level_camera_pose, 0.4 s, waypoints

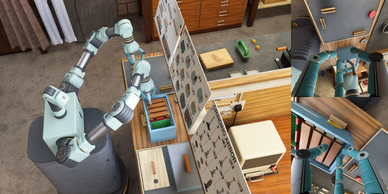R -67 1384 1030, 12 99 -12, -16 14 98, 34, tips 0 -42 147, 14 7 146, -15 8 148. L -140 1297 1228, 20 93 -31, 85 -1 52, 34, tips 0 40 146, 15 -9 146, -15 -9 147. Base. Camera 1527, -5 80 60, 100 7 0
R483846507512599488484514598034t500500500i500500500m500500500 L465824557520593469585499552034t500500500i500500500m500500500 B500500500

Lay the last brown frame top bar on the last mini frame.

R483836508512599488484514598035t500502500i501501500m500500499 Lt500501500
